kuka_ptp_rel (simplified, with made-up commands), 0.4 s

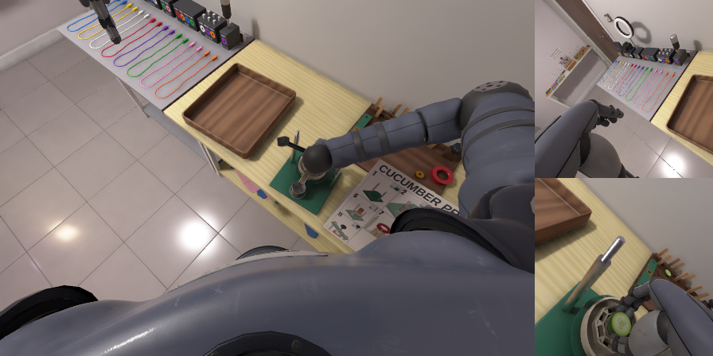R joints 63 46 -114 115 21 -87 133, 418 -240 102, 0 0 -100, 75 -66 0, 28, tips 15 25 124, 24 68 126, 6 69 125, -10 41 58, -22 41 52. L joints 97 39 -71 106 64 -103 73, 560 170 524, 1 0 -100, -97 -26 0, 96, tips 15 12 123, 21 -106 124, 4 -106 125, -13 -107 122, -28 -104 102. Torso joints 866. Base. Head -12 66. Camera 108 -13 754, 40 -8 -91, -21 -98 0

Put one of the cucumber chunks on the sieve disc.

R: PTP_REL {A1 -0.19, A2 -0.04, A3 -0.04, A4 -0.10, A5 -0.18, A6 0.06, A7 0.11}
R: GRIP(33.7)
R: SET_thumb({thumb_x -0.9, thumb_y -10.5, thumb_z 1.6})
R: SET_index({index_x 1.0, index_y 8.5, index_z 1.2})
R: SET_middle({middle_x 0.1, middle_y 6.1, middle_z 1.2})
R: SET_ring({ring_x 0.1, ring_y -1.2, ring_z 0.1})
